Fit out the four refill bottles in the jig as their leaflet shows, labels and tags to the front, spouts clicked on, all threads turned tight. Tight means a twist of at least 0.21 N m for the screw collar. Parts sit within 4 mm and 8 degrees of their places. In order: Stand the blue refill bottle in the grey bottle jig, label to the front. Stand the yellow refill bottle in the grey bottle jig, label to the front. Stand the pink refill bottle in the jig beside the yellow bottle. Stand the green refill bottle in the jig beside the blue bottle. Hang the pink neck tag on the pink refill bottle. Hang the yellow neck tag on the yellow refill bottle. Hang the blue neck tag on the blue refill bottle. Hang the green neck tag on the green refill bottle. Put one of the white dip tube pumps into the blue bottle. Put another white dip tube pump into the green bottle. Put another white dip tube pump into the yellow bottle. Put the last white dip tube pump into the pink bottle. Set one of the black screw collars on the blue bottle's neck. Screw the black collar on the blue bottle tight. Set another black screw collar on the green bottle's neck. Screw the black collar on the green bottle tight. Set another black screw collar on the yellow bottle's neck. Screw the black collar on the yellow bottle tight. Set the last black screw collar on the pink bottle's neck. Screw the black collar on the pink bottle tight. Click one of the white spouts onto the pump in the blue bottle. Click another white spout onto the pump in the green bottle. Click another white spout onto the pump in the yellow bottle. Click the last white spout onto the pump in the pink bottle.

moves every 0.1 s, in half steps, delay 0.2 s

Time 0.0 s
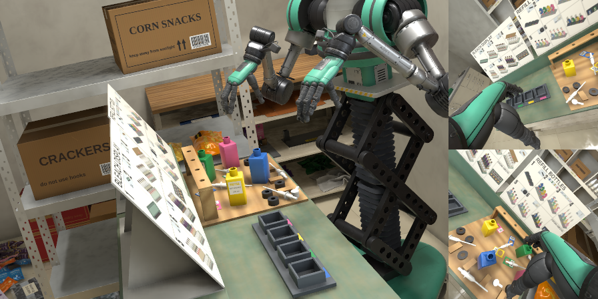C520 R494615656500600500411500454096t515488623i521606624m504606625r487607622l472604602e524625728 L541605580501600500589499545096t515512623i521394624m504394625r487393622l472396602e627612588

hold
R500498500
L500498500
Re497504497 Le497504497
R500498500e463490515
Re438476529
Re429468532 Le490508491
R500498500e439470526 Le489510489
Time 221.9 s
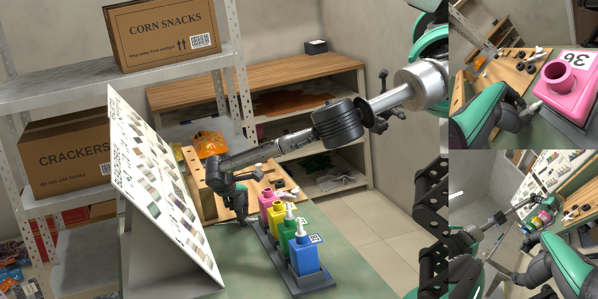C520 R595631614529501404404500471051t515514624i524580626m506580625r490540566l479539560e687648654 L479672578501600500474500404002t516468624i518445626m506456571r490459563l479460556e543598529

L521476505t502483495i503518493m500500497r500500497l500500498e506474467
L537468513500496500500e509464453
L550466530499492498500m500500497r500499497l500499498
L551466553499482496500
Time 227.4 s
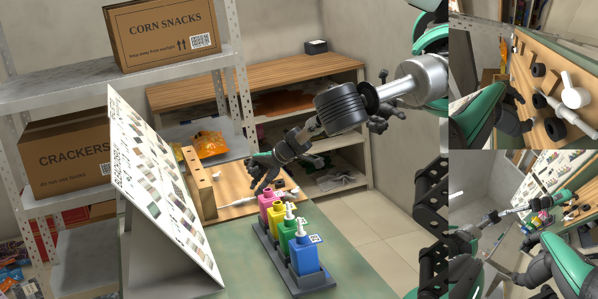C520 R595631614529501404404500471051t515514624i524580626m506580625r490540566l479539560e687648654 L490665610427566483522499402022t515479624i515428626m506456574r490460566l479461560e544592522

L501502502498502507500
hold
L502500499
hold
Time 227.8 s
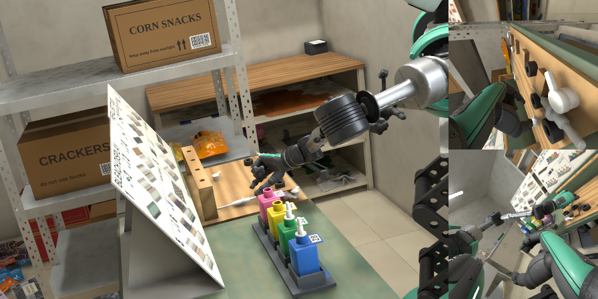C520 R595631614529501404404500471051t515514624i524580626m506580625r490540566l479539560e687648654 L490665611419556482521500402022t515479624i515428626m506456574r490460566l479461560e544594523

L500498496500500496500
L498494490502504488500
L496492484503508480500
L495492476503510471500e507460474
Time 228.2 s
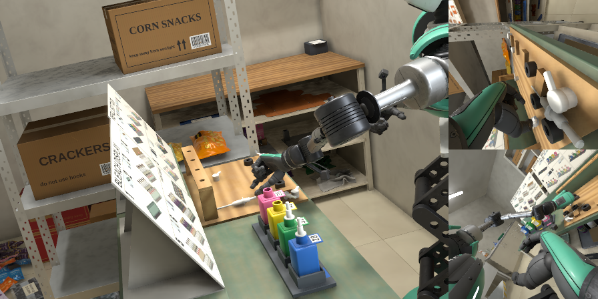C520 R595631614529501404404500471051t515514624i524580626m506580625r490540566l479539560e687648654 L490665610420558483521499402022t515479624i515428626m506456574r490460566l479461560e544593521

L495490476503510471500
L496490480503510475500
L497494486503508481500
L498496494
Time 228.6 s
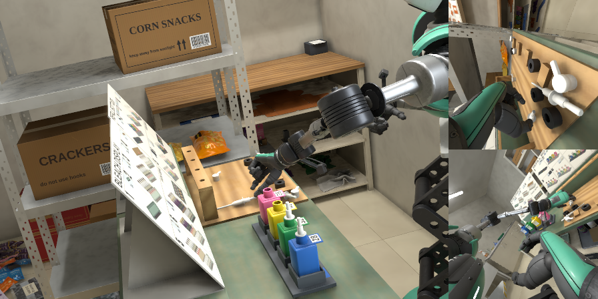C520 R595631614529501404404500471051t515514624i524580626m506580625r490540566l479539560e687648654 L489664607430570488515499401022t515479624i515428626m506456574r490460566l479461560e545587517

hold
hold
L487514501499498498500t500498500i500504499
L476528499t500495500i500506499
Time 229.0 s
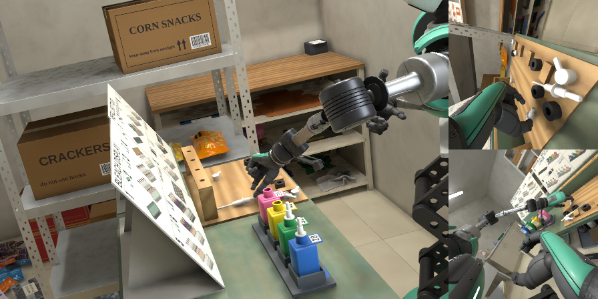C520 R595631614529501404404500471051t515514624i524580626m506580625r490540566l479539560e687648654 L489664605435576492511499401022t515479624i515428626m506456574r490460566l479461560e546584516

L471534498i500506500
L476528499t500496500
L487516499t500496500i500504500
Lt500496500i500505500
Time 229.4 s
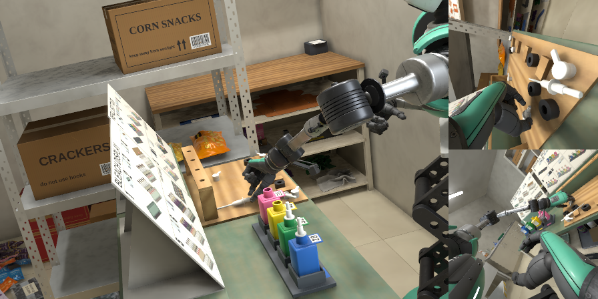C520 R595631614529501404404500471051t515514624i524580626m506580625r490540566l479539560e687648654 L485669605436576491512499401015t515474624i515433625m506456574r490460566l479461560e545587519

Lt500496500i500505500
Lt500496500i500505500
Lt500496500i501506500
Lt500496500i501505500
